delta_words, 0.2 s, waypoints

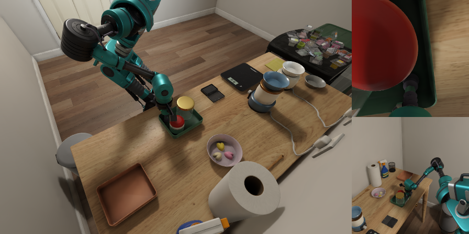R -23 594 426, 7 99 -10, -80 0 -60, 0. Camera 1357, 3 80 60, 100 -3 0

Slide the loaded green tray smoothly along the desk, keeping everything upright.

R left 30 down 2 near 14 tipaway 0
